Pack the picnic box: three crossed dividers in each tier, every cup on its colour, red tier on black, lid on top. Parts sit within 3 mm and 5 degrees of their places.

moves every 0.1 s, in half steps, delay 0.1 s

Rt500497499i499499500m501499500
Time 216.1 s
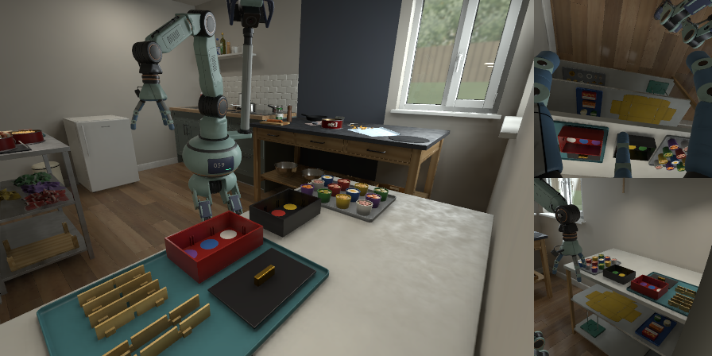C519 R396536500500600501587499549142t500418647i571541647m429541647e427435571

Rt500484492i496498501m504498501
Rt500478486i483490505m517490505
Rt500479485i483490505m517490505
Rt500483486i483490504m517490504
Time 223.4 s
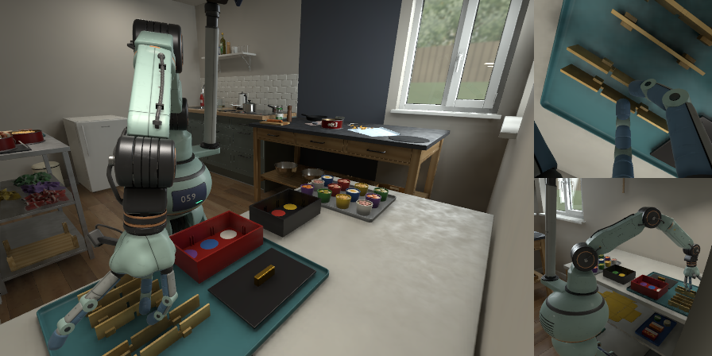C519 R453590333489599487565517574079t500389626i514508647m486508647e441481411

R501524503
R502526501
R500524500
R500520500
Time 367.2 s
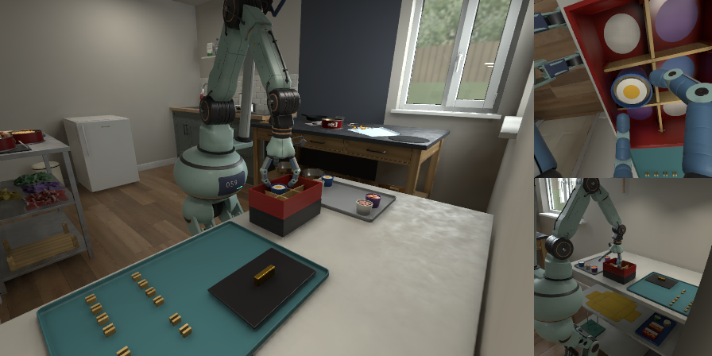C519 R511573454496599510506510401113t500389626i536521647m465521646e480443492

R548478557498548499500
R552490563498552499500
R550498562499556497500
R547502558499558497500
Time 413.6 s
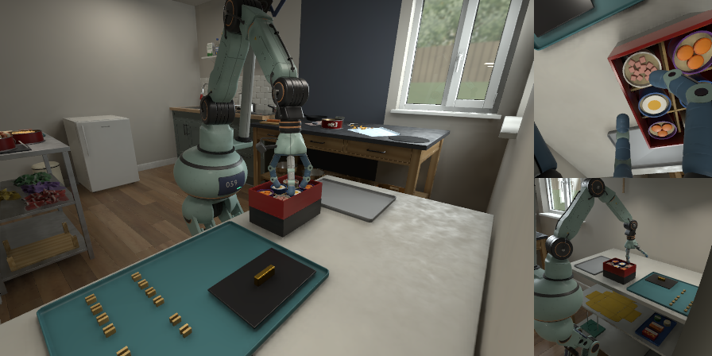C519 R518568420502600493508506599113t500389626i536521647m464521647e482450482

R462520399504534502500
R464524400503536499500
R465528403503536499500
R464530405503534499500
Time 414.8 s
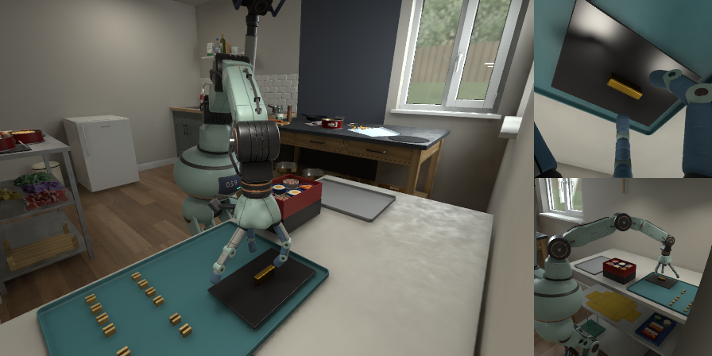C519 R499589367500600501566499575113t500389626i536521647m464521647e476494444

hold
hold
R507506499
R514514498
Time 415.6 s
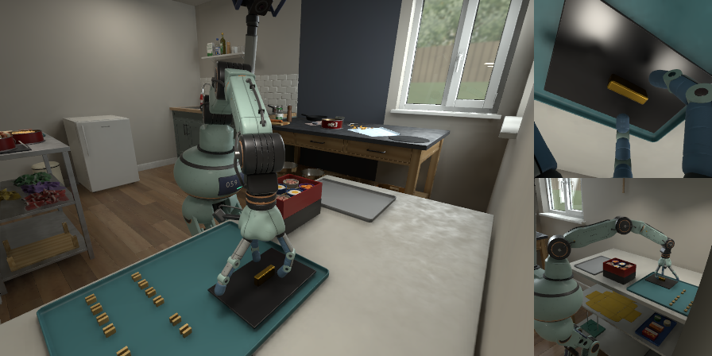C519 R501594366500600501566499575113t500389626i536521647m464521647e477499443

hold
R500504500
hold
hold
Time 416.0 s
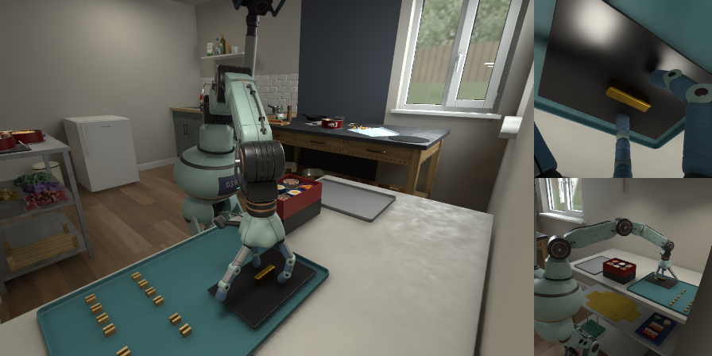C519 R501597366500600501566499575113t500389626i536521647m464521647e478500442

Ri492495500m509495500
Ri495497502m506497502
Ri495497502m506497502
Ri495497502m506497502
Ri495497502m506497502
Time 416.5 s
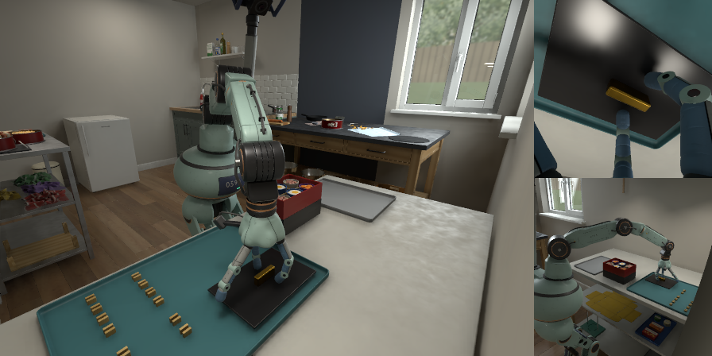C519 R501597366500600501566499575105t500389626i531518649m469518648e478500442

Ri495497502m506497502
Ri493496501m507496501
Ri491495499m508495499
Ri490494498m509494498
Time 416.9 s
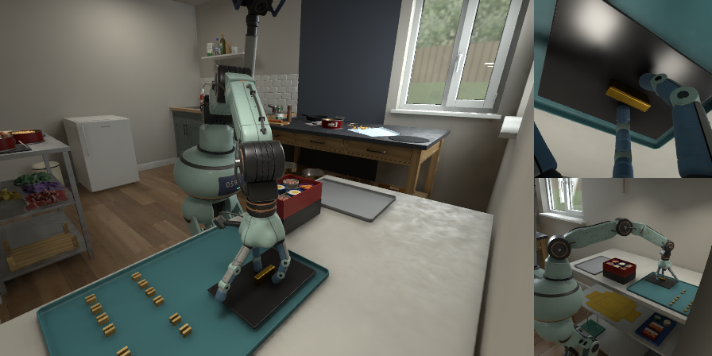C519 R501597366500600501566499575096t500389626i525515651m476514651e478500442

Ri490494498m510494498
Ri490494498m509495498
Ri491494497m509495497
Ri490494496m510494496
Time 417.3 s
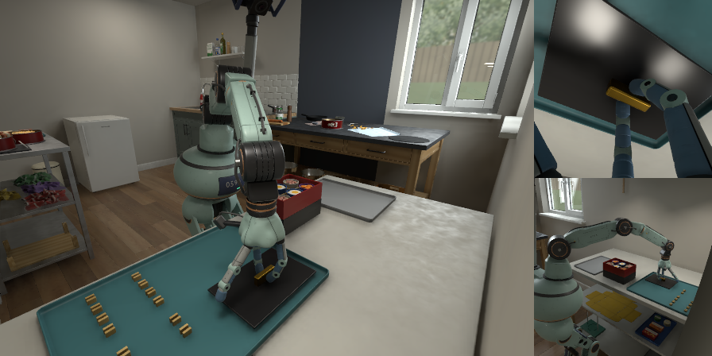C519 R501597366500600501566499575079t500389626i514508649m486508649e478500442

Ri489495495m510496496
hold
Ri489498496m510499497
hold
R500498500
R500488500
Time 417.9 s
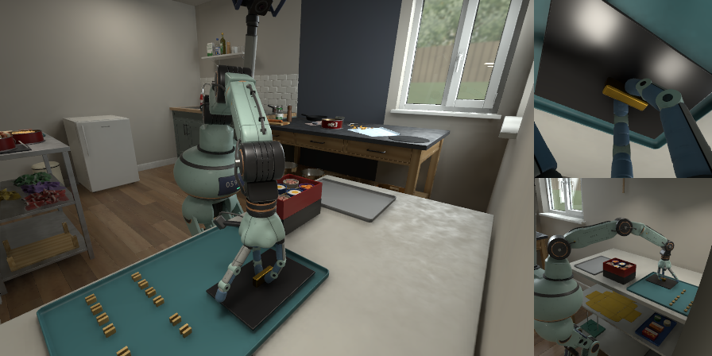C519 R501597366500600501566499575076t500389626i513504649m487504649e478500442

R500472500
R501450503
R500432504
R503416512
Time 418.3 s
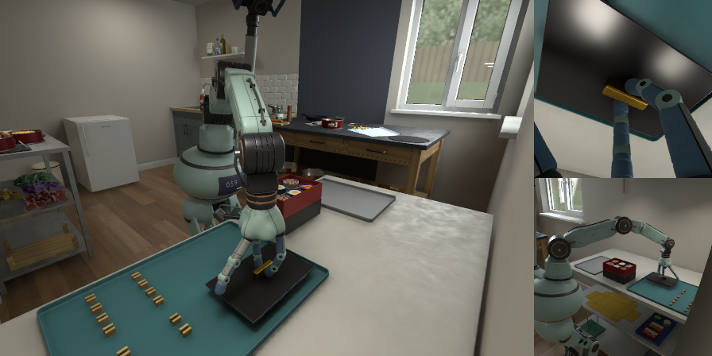C519 R501591366500600501566499575076t500389626i513504649m487504649e477496443

R508406524502500501500
R513410542
R517416557
R522428570
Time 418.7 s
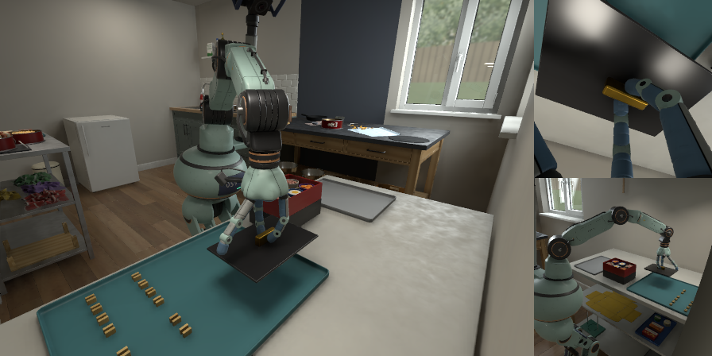C519 R503572372500600501566499575076t500389626i513504649m487504649e477481450

R525440581
R529456587
R529466592
R529476596
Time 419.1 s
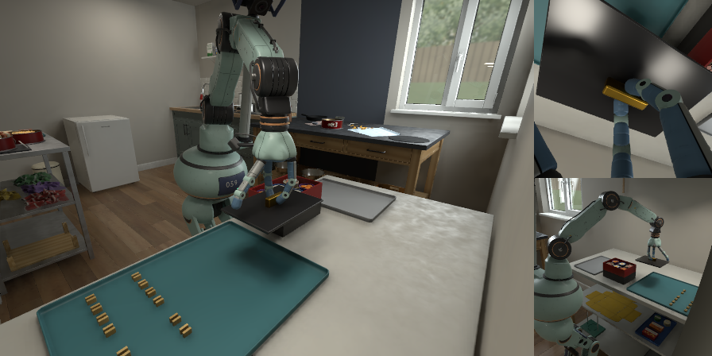C519 R508559389500600500566500575076t500389626i513504649m487504649e479463464

R530486599
R531494597
R531500597500500500500
R531508597
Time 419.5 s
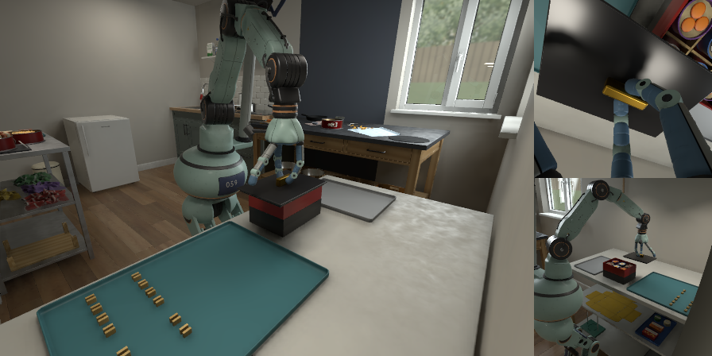C519 R514556411500600500566500575076t500389626i512504649m487504649e479451478

R531514597
R529520587
R524524574
R515528552
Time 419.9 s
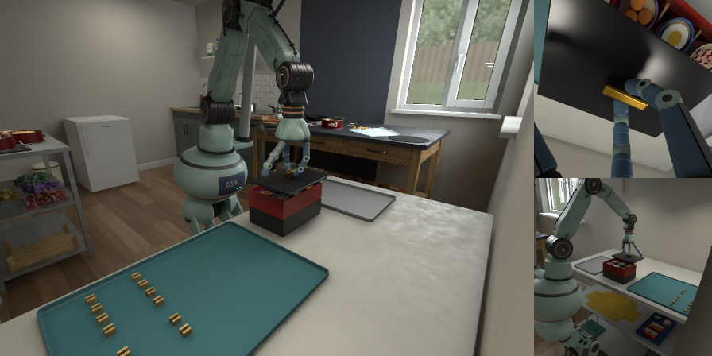C519 R520559432500600500566501575076t500389626i512504649m487504649e480445489

R510526529
R504518511
R501506503
hold
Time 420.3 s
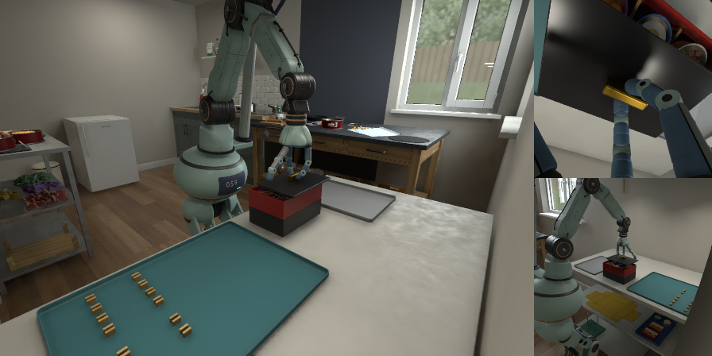C519 R522565439500600500566500575076t500389626i512504649m487504649e481445490

hold
R491498509499502497500
R481498515498504495500
R478500518
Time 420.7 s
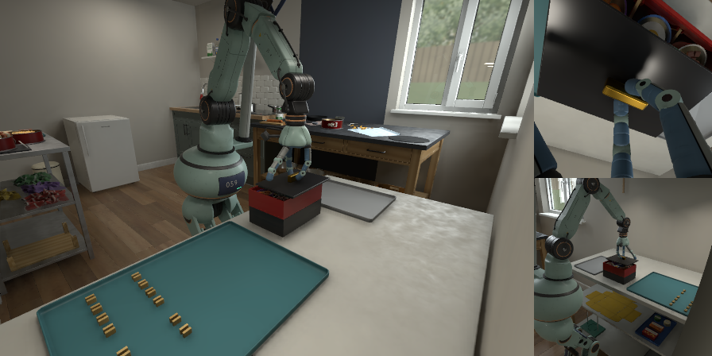C519 R522565440500600500567500574076t500389626i512504649m487504649e481444491

R480504519
R486506515
R489508510
R494508504
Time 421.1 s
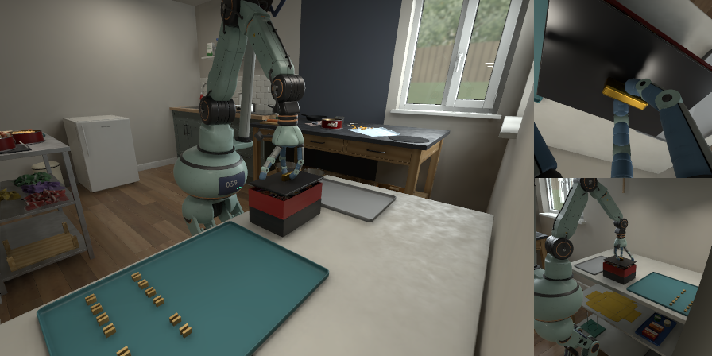C519 R517565444502600499568499574076t500389626i512504649m487504649e478442494

R497508501
R500508500
R500506500
R500506500
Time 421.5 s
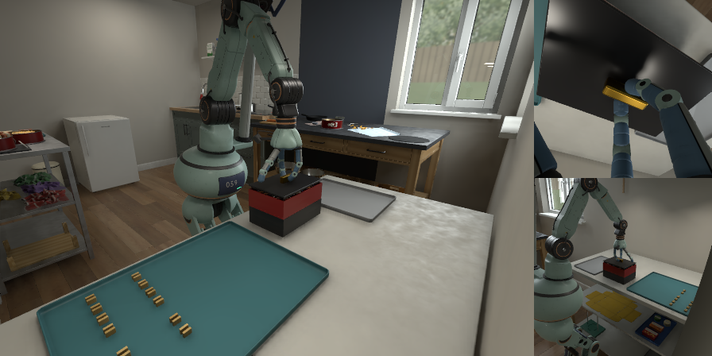C519 R517567444502600499568499574076t500389626i512504649m487504649e479442493

R500506500
R500506500
R500504500
R500502500
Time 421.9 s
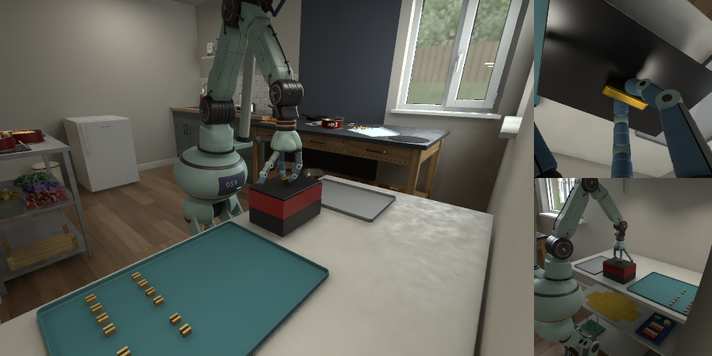C519 R517569444502600499568499574076t500389626i512504649m487504649e479443492

hold
hold
Ri506503500m493504500
Rm494503500
Ri506503500m494503500
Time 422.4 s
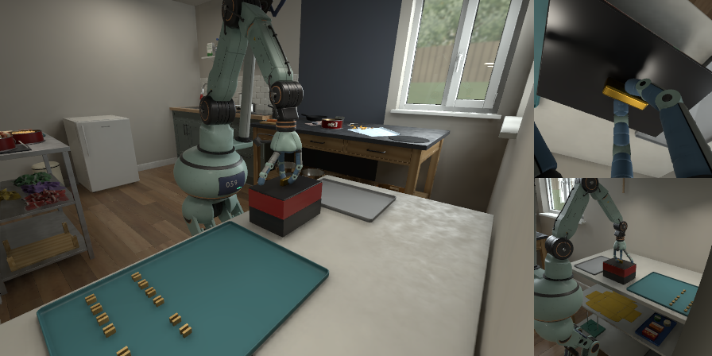C519 R517569444502600499568499574077t500389626i513505649m486505649e479443492

Ri505504499m495504499
Ri505505499m495505499
R500502500i505505499m495505499
Ri505505499m495505499
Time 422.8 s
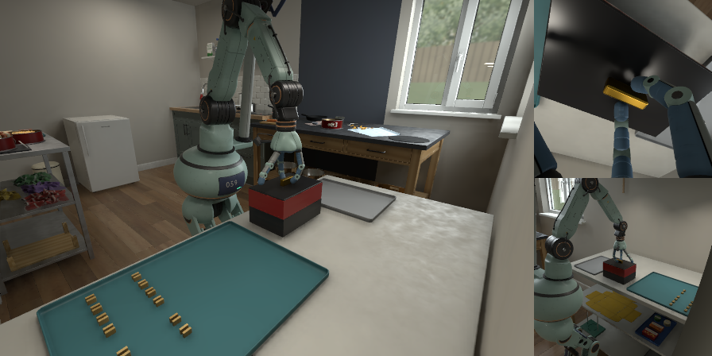C519 R517569444502600499568499574088t500389626i520509648m480510648e479443492

Ri505504499m495504499
Ri506505499m494504499
Ri505504499
hold
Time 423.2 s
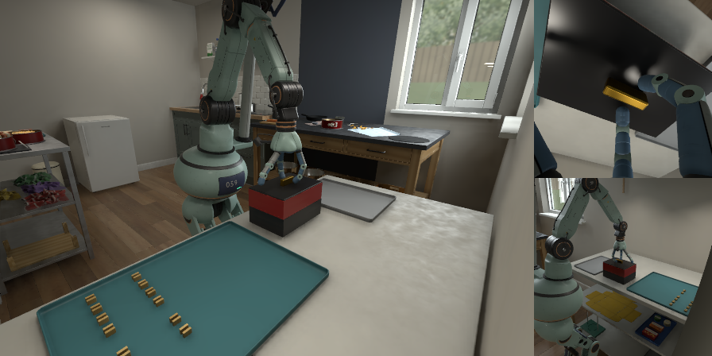C519 R517569444502600499568499574098t500389626i526514647m474515647e479443492

Ri502501500m499501500
R500496500t500511509i524513501m477514500
R500482500t500534520i536521501m464521500
R499464502t500527518i538522499m462522499
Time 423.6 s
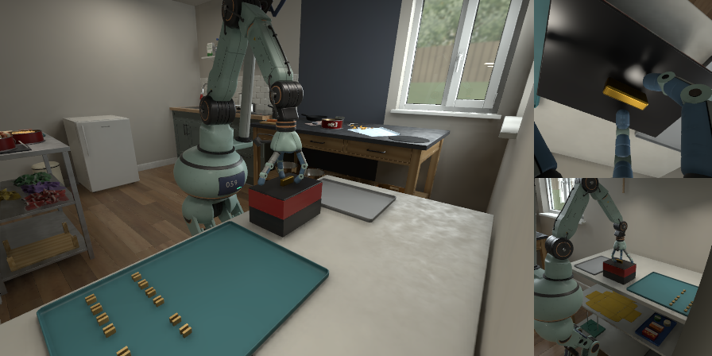C519 R517569444502600499568499574108t500391629i533519647m467519648e479443492

R495446506
R489434513t500502503
R475430524
R463430535t500501500
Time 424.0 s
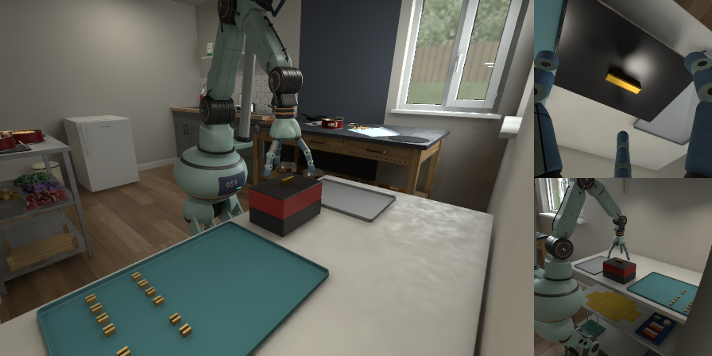C519 R515558446502600499568499574142t500417647i570541647m430540647e474439499

R460436536
R466446533
R478456523
R488466512
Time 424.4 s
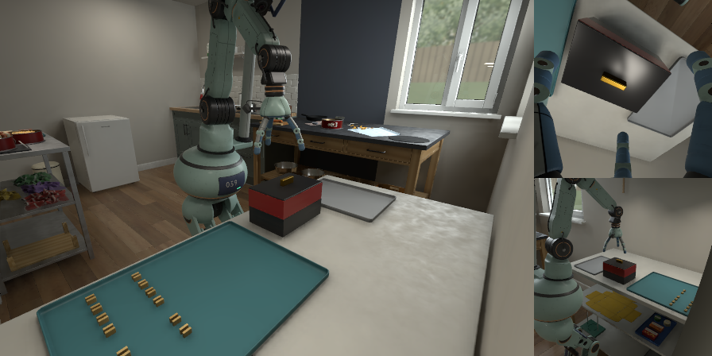C519 R507544453503600499568499574142t500418647i571541646m429541647e464433512

R494482504
R497494501
R500500500
hold
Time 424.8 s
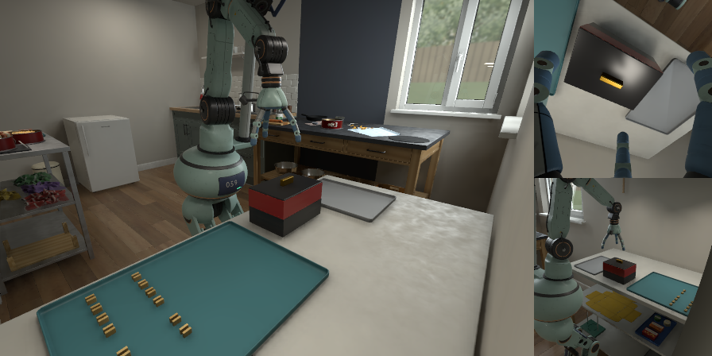C519 R505539455502600499568499574142t500418647i571541646m429541647e461432516

hold
hold
hold
hold
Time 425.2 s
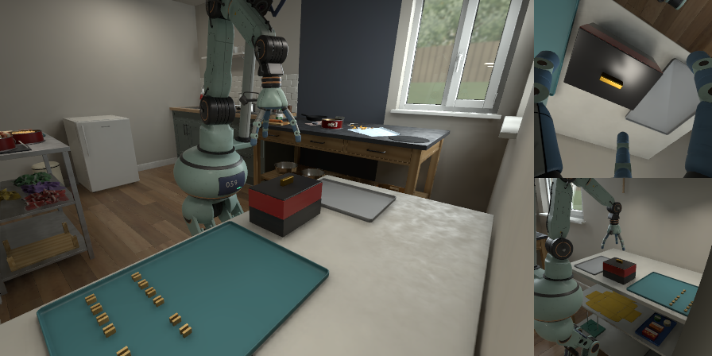C519 R506539455502600499568499574142t500418647i571541646m429541647e461432516

hold
hold
hold
hold
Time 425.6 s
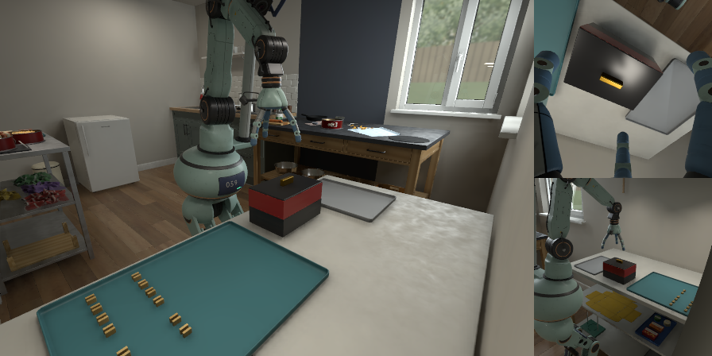C519 R506539455502600499568499574142t500418647i571541646m429541647e461432516

done
